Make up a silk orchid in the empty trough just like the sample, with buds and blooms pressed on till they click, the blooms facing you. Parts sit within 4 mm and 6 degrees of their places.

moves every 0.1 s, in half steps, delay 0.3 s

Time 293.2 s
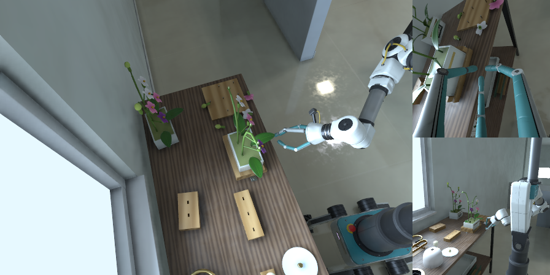C561 R551758387431565531567574496023t500482700i516509700m484509700e659695432

R447500580509516523500
R464500558506512517500
R480498531504506512500
hold
R498496502
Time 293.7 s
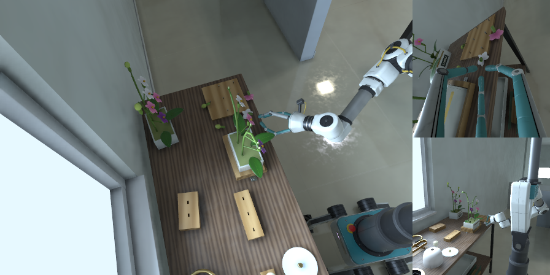C561 R536758410425548546551586492023t500482700i516509700m484509700e659698429

hold
hold
hold
R502498498
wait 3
R489504508498502500500
R476512516496502499500
R469516521496502499500
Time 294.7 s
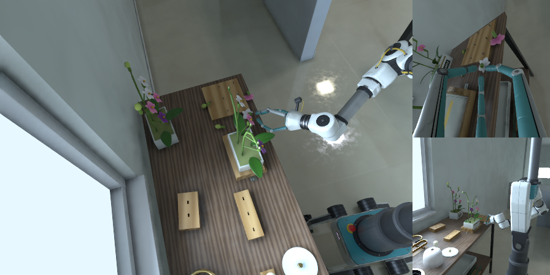C561 R534758413424545548547588492023t500482700i516509700m484509700e659700429

R469518523496502499500
R472514518
R476512516
R481508511
R487504508
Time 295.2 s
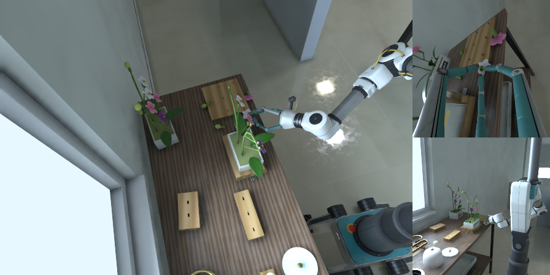C561 R529761416425547547548587489023t500482700i516509700m484509700e657701428

R494502503
hold
R502498498
Rt500503500i497498500m503498500
Rt500505500i495497500m505497500
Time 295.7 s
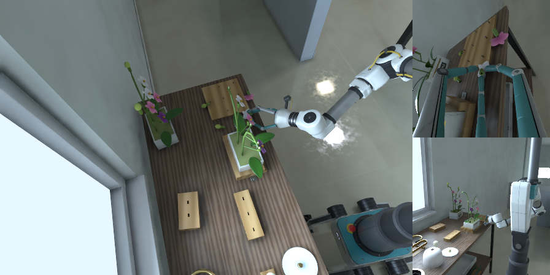C561 R526763419425547547548587489023t500482700i516509700m484509700e654702427

Rt500505500
Rt500505500i495497500m505497500
Rt500505500i495497500m505497500
Rt500505500i495497500m505497500
Rt500502499i497498499m503498499
Rt500504498i494496497m506496497
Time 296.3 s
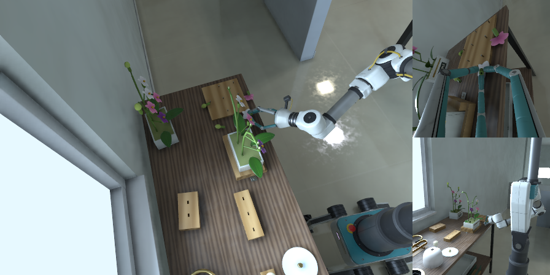C561 R526763419425547547548587489012t500488700i510506700m489506700e654702427

R502494498
R505480489i494497497m506497497
R510462482
R513450476
R515446476e505486509
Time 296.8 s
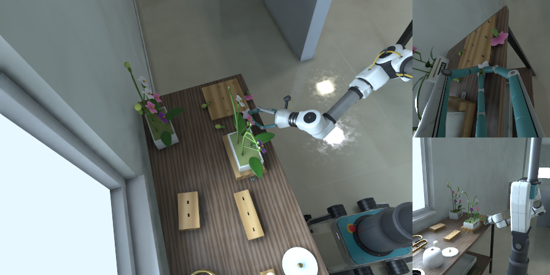C561 R526763419425547547548587489008t500489699i509505700m491505700e654702427

R513454478
R510464482
R507478489
hold
hold
